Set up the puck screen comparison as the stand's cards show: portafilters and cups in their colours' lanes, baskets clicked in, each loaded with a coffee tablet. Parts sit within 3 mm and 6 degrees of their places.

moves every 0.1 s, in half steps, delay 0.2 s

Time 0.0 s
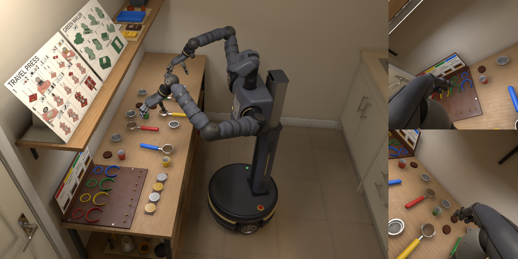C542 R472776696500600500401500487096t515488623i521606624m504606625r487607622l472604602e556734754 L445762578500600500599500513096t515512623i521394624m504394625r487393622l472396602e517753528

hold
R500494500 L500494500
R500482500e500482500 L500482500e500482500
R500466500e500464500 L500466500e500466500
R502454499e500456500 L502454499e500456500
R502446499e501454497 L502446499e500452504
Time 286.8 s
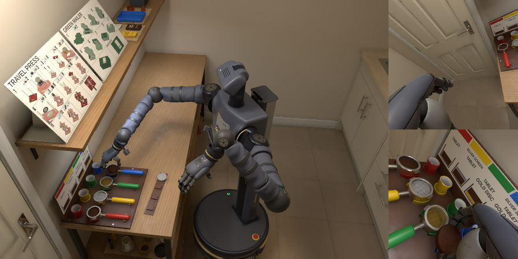C542 R378837540500600500413500451051t515512624i524578625m506577625r490543556l478542551e441769621 L499740444500600500592500540096t515512623i521394624m504394625r487393622l472396602e575746426

R479526467500490500500
R491518488
Re502498493
R499502503499502503500
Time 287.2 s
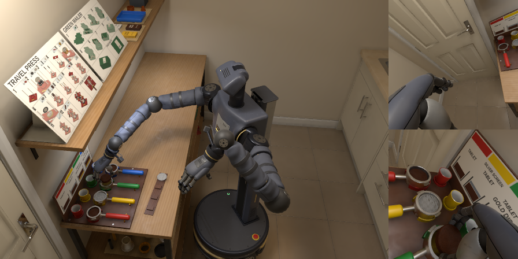C542 R374842533501600500416501445051t515512624i524578625m506577625r490543556l478542551e441773609 L499740443500600500592500540096t515512623i521394624m504394625r487393622l472396602e575746426

hold
R503502501500500500500
hold
R499500503
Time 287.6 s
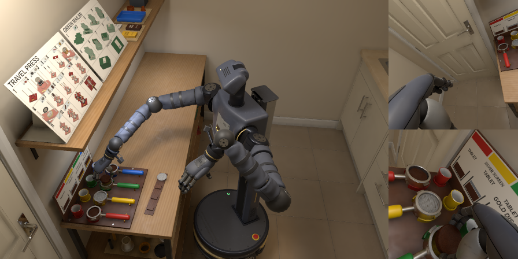C542 R374842533500600500416500446051t515512624i524578625m506577625r490543556l478542551e441772609 L499740443500600500592500540096t515512623i521394624m504394625r487393622l472396602e575745426

R499508503
R499516503
R499518503
R500516500
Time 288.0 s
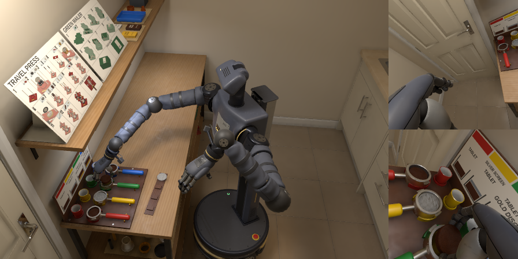C542 R374844534500600500416500445051t515512624i524578625m506577625r490543556l478542551e442773608 L499740444500600500592500540096t515512623i521394624m504394625r487393622l472396602e575745426

R500510500
hold
R501502502
hold
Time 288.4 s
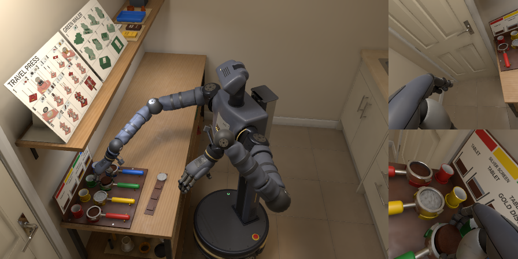C542 R374845534500600500416500445051t515512624i524577625m506577625r490543556l478542551e442774608 L499740444500600500592500540096t515512623i521394624m504394625r487393622l472396602e575745426

Rt501510499i499496500m500495499
Rt500503500i500499500m500498500
Rt500499500i500501500m500501500
Rt500498500i500502500m500502500
R500500500t500497500i500503500m500504500
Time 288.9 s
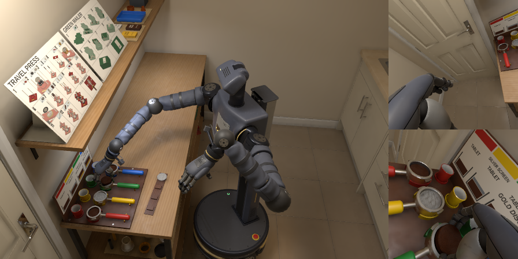C542 R374845534500600500416499445053t515510624i524578625m506577625r490543556l478542551e442774608 L499740444500600500592500540096t515512623i521394624m504394625r487393622l472396602e575745426

Rt500496500i500504500m500505500
Rt500495500i500507500m500511500r500498504l500498504
Rt500498500i500506500m500511500r500499503l500499503
R500500500m500507500r500498507l501498506
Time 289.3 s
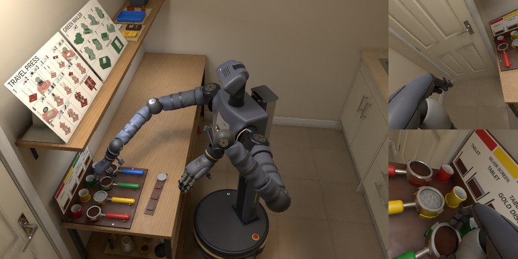C542 R374846534500600500416500446062t515506625i524583625m506583625r490543557l478542551e442774608 L499740444500600500592500540096t515512623i521394624m504394625r487393622l472396602e575745426

Rm500501500r500500504l500500503
Rm500498500r500500504l500500503
Rr500500502l500500502
Rr500500502
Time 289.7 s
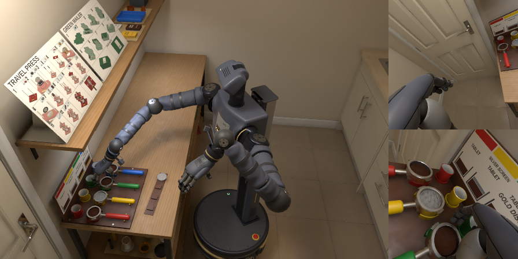C542 R374846534500600500416500445067t515506624i524587625m506588625r490541563l478540557e442774608 L499740444500600500592500540096t515512623i521394624m504394625r487393622l472396602e575745426

R500498500
R500496500r500500501l501500501
R500494500r500499501
R500490500
R500480500r500499501l500499501
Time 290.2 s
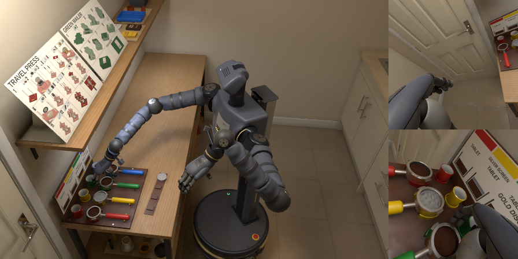C542 R374845534500600500416500445067t515506624i524587625m506588625r490541565l479540559e442774608 L499740444500600500592500540096t515512623i521394624m504394625r487393622l472396602e575745426

R500470500
R500466500
R500468500
R502480499
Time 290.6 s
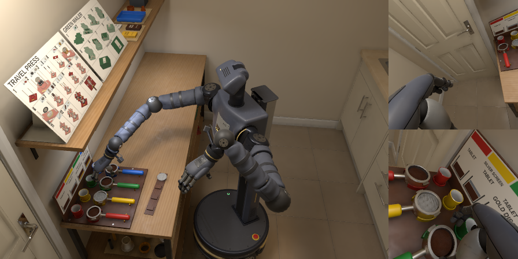C542 R374839534500600500416500446067t515506624i524587625m506588625r490540566l478539560e441772610 L499740444500600500592500540096t515512623i521394624m504394625r487393622l472396602e575745426

R501494502
hold
hold
hold
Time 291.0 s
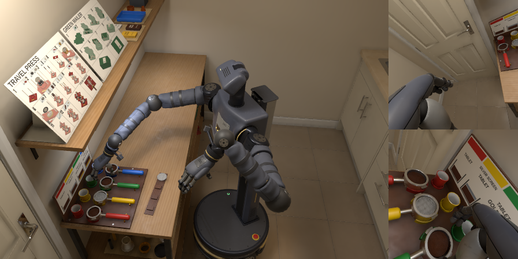C542 R374837534500600500416500445067t515506624i524587625m506588625r490540566l478539560e441770610 L499740444500600500592500540096t515512623i521394624m504394625r487393622l472396602e575745426

Rt500498500i499503500m500494499
Rt499493501i496509501m499475490
Rt499487500i493515500m499462472
Rt500485498i493515498m500464458
Rm501480465
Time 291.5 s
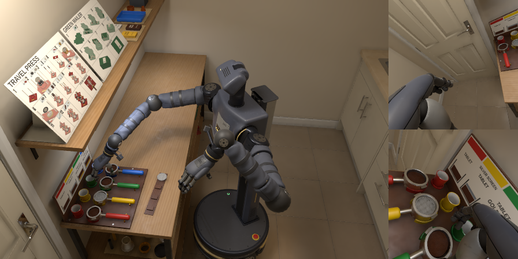C542 R374837534500600500416500445067t514498625i520597626m505563614r490540566l478539560e441770610 L499740444500600500592500540096t515512623i521394624m504394625r487393622l472396602e575745426

hold
Rm500498493
Rt500499500m500500495
Ri499500500
